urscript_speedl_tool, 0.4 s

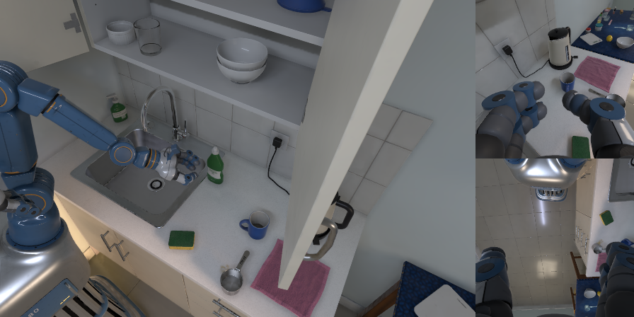R -424 518 273, 0 100 0, 61 0 80, 115, tips 0 -72 116, 15 70 117, -15 70 117. L -107 742 619, 85 50 14, 12 7 -99, 19, tips 0 21 115, 15 -21 117, -15 -21 117. Camera 1112, 4 74 67, 100 -5 0

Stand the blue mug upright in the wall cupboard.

speedl(in_tool([0.000, 0.000, 0.000, 0.00, 0.00, 0.00]), a=5) # right
rq_move(0) # right
set_thumb([0.000, 0.000, 0.000]) # right
set_index([0.000, 0.000, 0.000]) # right
set_middle([0.000, 0.000, 0.000]) # right
speedl(in_tool([-0.036, 0.053, 0.202, 0.56, 0.12, -0.34]), a=5) # left
rq_move(241) # left
set_thumb([0.000, -0.021, -0.012]) # left
set_index([0.000, 0.020, -0.009]) # left
set_middle([0.000, 0.020, -0.009]) # left
